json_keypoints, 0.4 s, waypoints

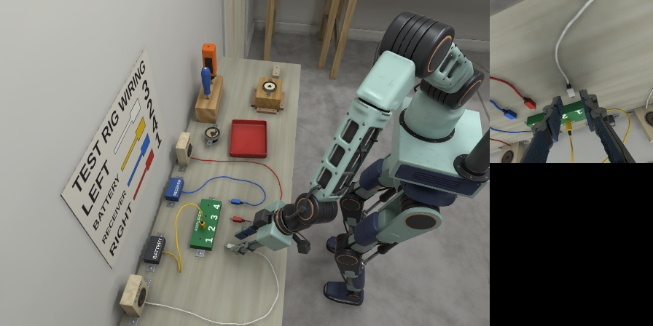R 437 441 51, 56 4 -82, -7 100 0, 32. Camera 310 846 902, 18 -60 -78, -95 -31 2
{"arm": {"points": [369.3, 436.0, 150.0, 438.9, 415.1, 51.0, 435.3, 467.1, 51.2]}}

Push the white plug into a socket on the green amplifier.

{"arm": {"points": [379.8, 436.8, 126.6, 449.3, 415.9, 27.5, 445.7, 468.0, 27.8]}}
